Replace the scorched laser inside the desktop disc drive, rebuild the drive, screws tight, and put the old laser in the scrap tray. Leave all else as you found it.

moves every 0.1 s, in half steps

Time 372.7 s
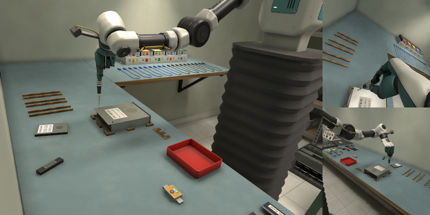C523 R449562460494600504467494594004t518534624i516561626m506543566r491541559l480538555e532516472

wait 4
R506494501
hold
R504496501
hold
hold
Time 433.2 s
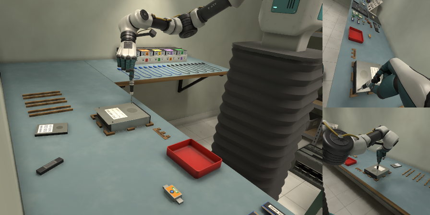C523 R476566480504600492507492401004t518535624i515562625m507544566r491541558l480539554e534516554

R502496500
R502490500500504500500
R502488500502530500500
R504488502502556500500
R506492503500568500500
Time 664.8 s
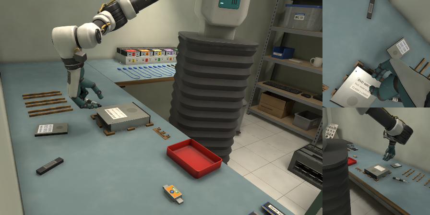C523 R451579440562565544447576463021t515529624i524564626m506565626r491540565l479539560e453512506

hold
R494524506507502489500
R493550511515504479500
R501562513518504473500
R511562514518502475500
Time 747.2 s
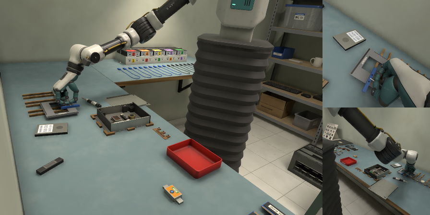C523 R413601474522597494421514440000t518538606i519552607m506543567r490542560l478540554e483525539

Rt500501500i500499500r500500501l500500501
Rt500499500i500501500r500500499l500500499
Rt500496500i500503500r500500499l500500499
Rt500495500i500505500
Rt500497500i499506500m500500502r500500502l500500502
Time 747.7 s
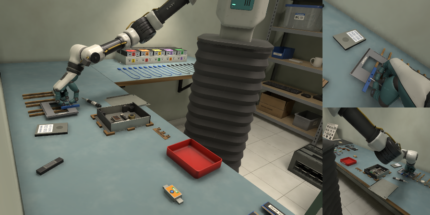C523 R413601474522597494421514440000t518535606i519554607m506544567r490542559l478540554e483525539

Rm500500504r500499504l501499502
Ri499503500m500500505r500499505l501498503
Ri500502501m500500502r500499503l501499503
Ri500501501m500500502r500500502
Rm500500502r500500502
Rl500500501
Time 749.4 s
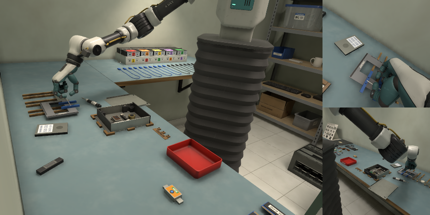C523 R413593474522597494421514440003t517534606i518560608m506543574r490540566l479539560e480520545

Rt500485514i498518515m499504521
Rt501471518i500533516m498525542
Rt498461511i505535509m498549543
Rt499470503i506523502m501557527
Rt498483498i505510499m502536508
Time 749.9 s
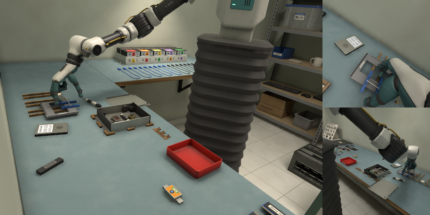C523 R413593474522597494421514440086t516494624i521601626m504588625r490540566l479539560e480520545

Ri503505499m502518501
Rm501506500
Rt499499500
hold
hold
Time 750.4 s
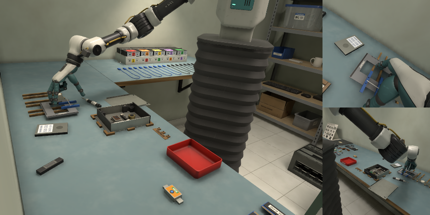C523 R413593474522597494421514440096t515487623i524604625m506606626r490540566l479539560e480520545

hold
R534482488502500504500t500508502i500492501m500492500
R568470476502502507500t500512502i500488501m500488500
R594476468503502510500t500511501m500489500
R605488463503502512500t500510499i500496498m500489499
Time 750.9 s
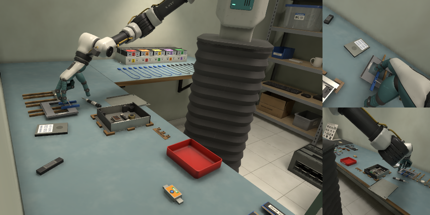C523 R424589470517598496420511441080t515499625i524592627m506595626r490540566l479539560e482521551

R611494458503502512500t500509500i500494499m500489500
R609494457503504512500t500511500i500490500m500488500
R608494458503504512500t500512500i500489500m500488500
R605494459503502512500t500510500i500489500m500488500
R607494457504502511500t500509500i500489500m500490500
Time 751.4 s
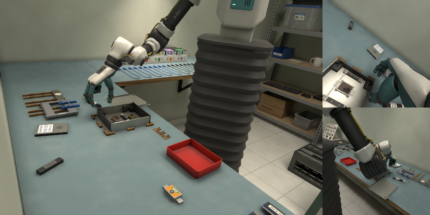C523 R453588459505600498418503443049t515515625i524579626m506577625r490540566l479539560e503539548

R600494460504502511500t500509500i500495500m500495500
R563496475t500503500i500494500m500497500
R524498491t500504500
R500498500500500500500t500503499i500496499m500497499
Rt500501500i500499500m500499500
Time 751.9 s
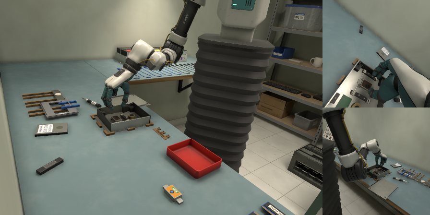C523 R466587453500600500417500444032t515523624i524570625m506570625r490540566l479539560e519547541

R500502500t500501500
R504520498i500501500m500501500
R502538497
R500548497
R498548499
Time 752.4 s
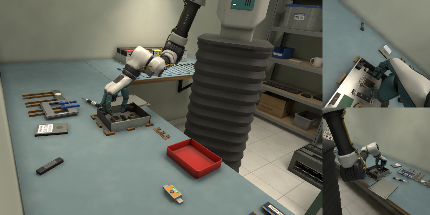C523 R466594453500600500417500444032t515524625i524570625m506570625r490540566l479539560e521548540

R500536500
R501520498
hold
R500504497m500504501
hold
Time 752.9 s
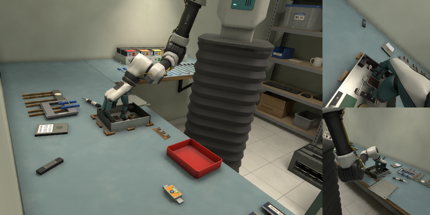C523 R466600453500600499417499444030t515524625i524570625m506567624r490540566l479539560e522548539

Rm500505502
Rt500506500i500496500m500499502
Rm500497501
Rt500505500i500495500m500496500
Rt500500499i500495500m500495500
Ri500495500m500501500
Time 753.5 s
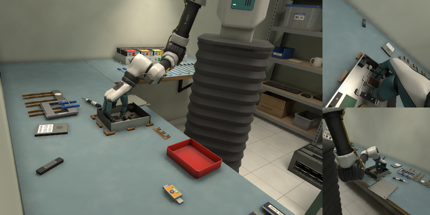C523 R466600453500600499417500444024t515525625i524564625m506563626r490540566l479539560e522548539

Ri500495500
Rt500503500i499500500m500499500
Rt501511498i499498499m500496499r500500499l500500499
Rt502518496i499494498m500493498r500500497l501500497
Rt502522494i499491497m500490496
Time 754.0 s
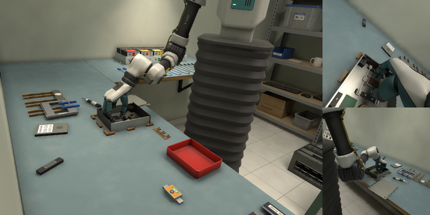C523 R466600453500600500417500444022t515526624i523563625m506562625r490540564l479539558e522548539

Ri499491497r500500497l501501497
Ri499490497r500500497
Rr500500497l500500498
Rr500500497l500500498
hold
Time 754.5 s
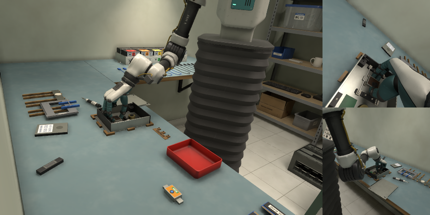C523 R466600453500600500417500444021t515526624i524562625m507562625r490540560l479540554e522548539

R503498500502500501500i498491497r500501497l500501498
R504496495511500508500
R506494492522500514500
R507492490527500517500r499501498l500501498
R506492492527500517500
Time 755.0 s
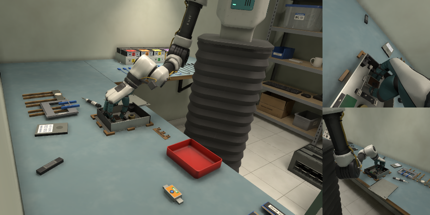C523 R466599453490598515417500444021t515526624i523562625m507562625r490542557l478542552e526550532

R501494498516500512500
R498494506
R496494509
R496494509500500500500
R496490509
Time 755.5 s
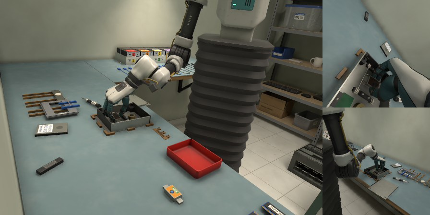C523 R465598454487597520417500444021t515526624i523562625m507562625r490542556l478542551e528550530

R497482508
R498476506
R499474504498500499500
R496460505489500492500
R495448506481500486500
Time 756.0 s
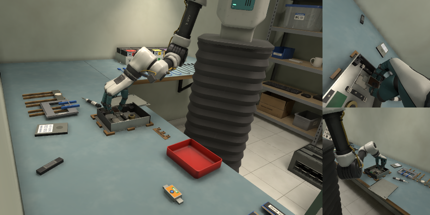C523 R464591456491599514417500444021t515526624i523562625m507562625r490542556l478542551e524549534

R499462504486500489500
R503484502
hold
hold
R501498498
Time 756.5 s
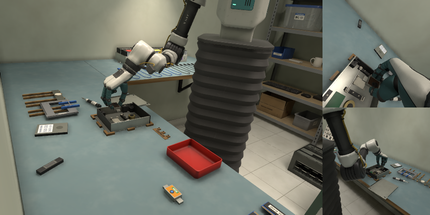C523 R464588456494599510417501444021t515526624i523562625m507562625r490542556l478542551e520548538

hold
R498498499
R498498499
hold
hold
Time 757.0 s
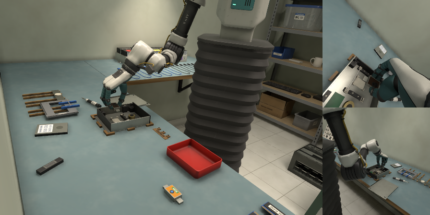C523 R463588456494599510417501444021t515526624i523562625m507562625r490542556l478542551e520548538

R492480521494474501500
R487464545488448499500
R510460550489432492500
R542466541490432483500
R542480521495456486500
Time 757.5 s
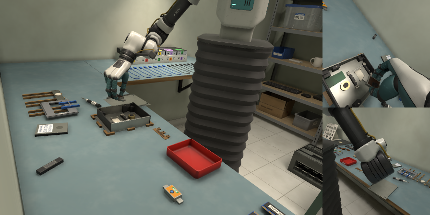C523 R466581466498600500451499413021t515526624i523562625m507562625r490542556l478542551e499531563

R524490505498482493500
hold
hold
hold
hold
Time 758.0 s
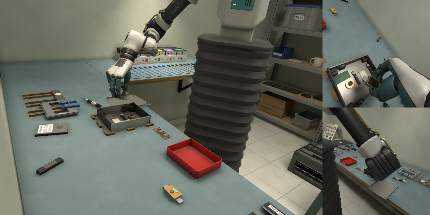C523 R468581465500600499454499411021t515526624i523562625m507562625r490542556l478542551e495527566

B500500502
B500500510
B500501522
B501501534
B501502545
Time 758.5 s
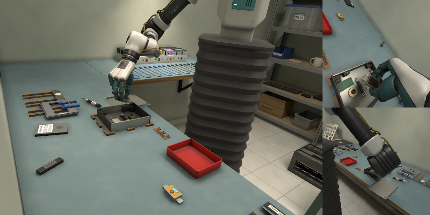C523 R473581456500600499461499408021t515526624i523562625m507562625r490542556l478542551e493527560

B501502555
B501502562
B501502569
B500502574
B500503577
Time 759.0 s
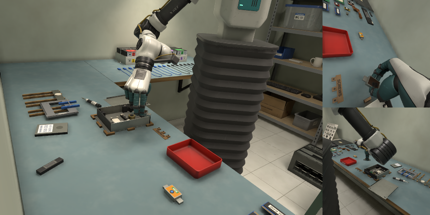C523 R494581429500600499485499401021t515526624i523562625m507562625r490542556l478542551e487527536

B501503577
B501502575
B501502573
B501502567
B501502560
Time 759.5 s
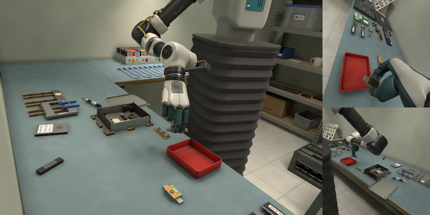C523 R523581406500600499512499401021t515526624i523562625m507562625r490542556l478542551e488527507

B501502550
B501502540
B500501529
B500500518
hold
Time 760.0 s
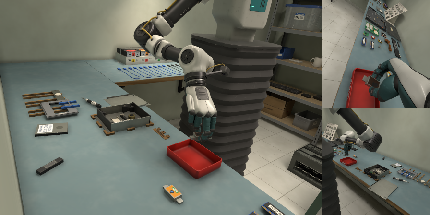C523 R538581399500600499524499403021t515526624i523562625m507562625r490542556l478542551e491527493

hold
hold
Ri500492497r500501500
hold
hold
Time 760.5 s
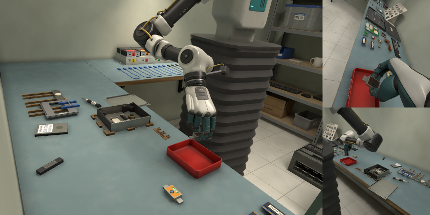C523 R537581399500600499524499403021t515526624i525562625m507562625r490542556l478542551e491527493

R496532501
R492564502
R494580501
R500574500
R502556502500500500500
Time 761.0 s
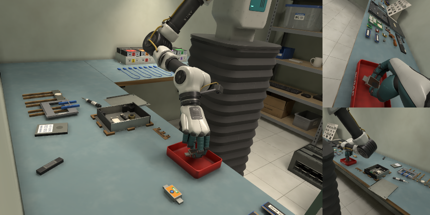C523 R536597399501600500524499403021t515526624i525562625m507562625r490543556l478542551e501535497

R502532502
R502512500
R502502500
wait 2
Rt501511497i499496499m499495498
Rt500499500i500499500m500499500
Rt500498500i500502500m500502500
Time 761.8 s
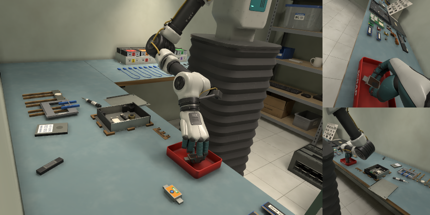C523 R536600399501600499524499403023t515526624i525563625m506563625r490543556l478542551e504537498

Rt500496500i500504500m500504500
Rt500495500i500508500m500509500r500499502l500499501
Rt500497500r500497503l501497503
Rt501500500i499504500m500504500r500498506l500499504
Rt500501500r500499504l500499503
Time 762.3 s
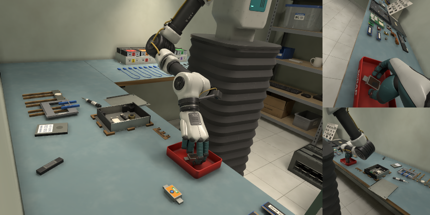C523 R536601399501600500524500403036t515521624i524571625m507572625r490540560l478540554e504537498

Rr500500503l500501504
Rt500501500r500500502l501499504
Rr500500502l501499504
Rr500500502
Rr500500502
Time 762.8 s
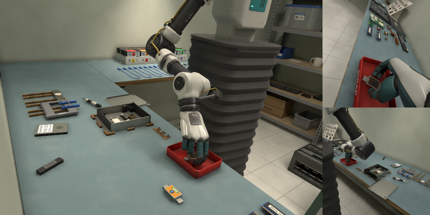C523 R536601399501600500524499403034t515522624i524571625m507571625r490540564l479539559e504537498

R502478500r500500502
R502446500
R500422500
R500416500
R502434500
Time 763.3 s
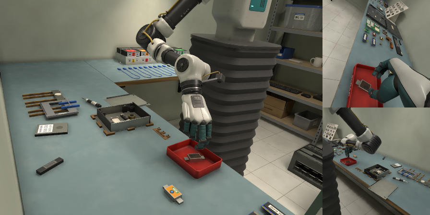C523 R535585399500600499524499403034t515522624i524571625m507571625r490540566l479539560e494529495

R504466499
hold
hold
hold
hold
R471498508511470524500t500499500i500501500m500501500
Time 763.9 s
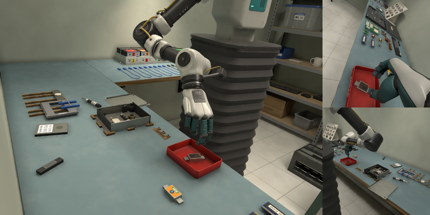C523 R535583400499600500526501403034t515522624i524571625m507571625r490540566l479539560e491526493

R438498515520442547500
R425498520528430553500
R425500524530430547500
R428500526533432538500
R432498525535434531500
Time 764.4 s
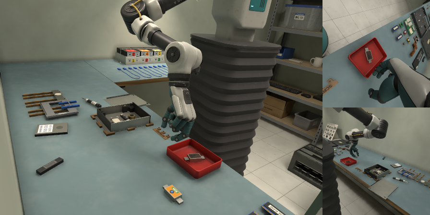C523 R513583406454588510569542441036t515521624i524572625m507572625r490540566l479539560e479509481

R436498524536436523500
R439496523536440515500
R441496521536444507500
R448496517536446498500
R456496515532450489500
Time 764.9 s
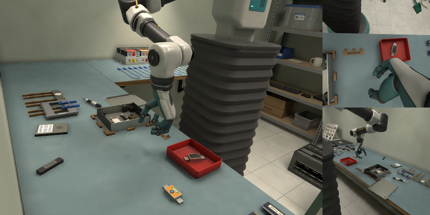C523 R497583411443582509582557498036t515521624i524572625m507572625r490540566l479539560e477500473

R462496512528454480500
R465494507525456472500
R472494502519462465500
R479492498513466456500
R484492493505472448500
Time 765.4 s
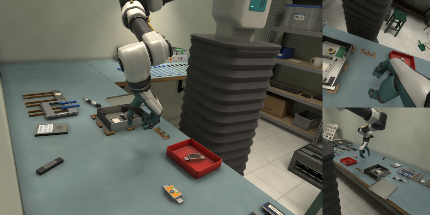C523 R490583412468595507589527537036t515521624i524572625m507572625r490540566l479539560e478498469

R491494488496478444500
R497496486490484443500
R500496492492490461500
hold
hold
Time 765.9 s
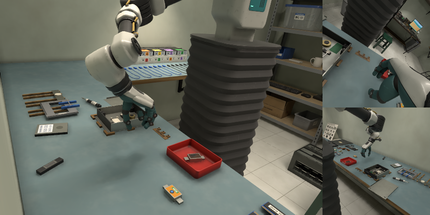C523 R490583409501600501589499545036t515521624i524572625m507572625r490540566l479539560e481501465

hold
hold
hold
R503496503
hold
hold
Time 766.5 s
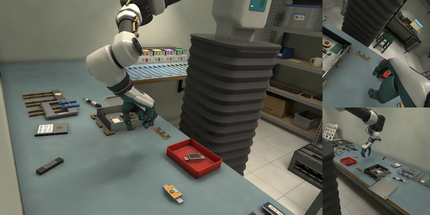C523 R490583409500600501589499545036t515521624i524572625m507572625r490540566l479539560e481501466

hold
B503499502
B511497508
R502496500 B522494517
B532491525
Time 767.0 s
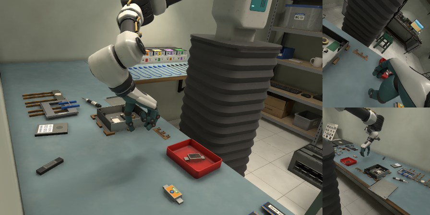C523 R493582404500600500588500547036t515521624i524572625m507572625r490540566l479539560e483501458

B539489530
B544488533
B543488532
B538489529
R501492510498500500500 B531492524
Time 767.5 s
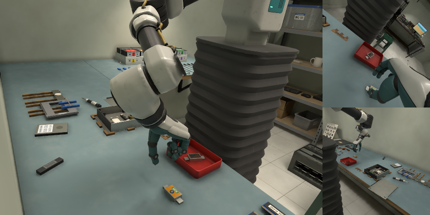C523 R512583368500600501582499557036t515521624i524572625m507572625r490540566l479539560e495501423

B521495517
B510497509
hold
hold
hold
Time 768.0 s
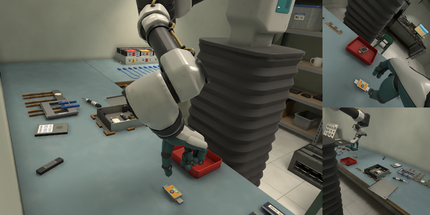C523 R518582361500600500580500560036t515521624i524572625m507572625r490540566l479539560e498500415

hold
hold
hold
hold
hold
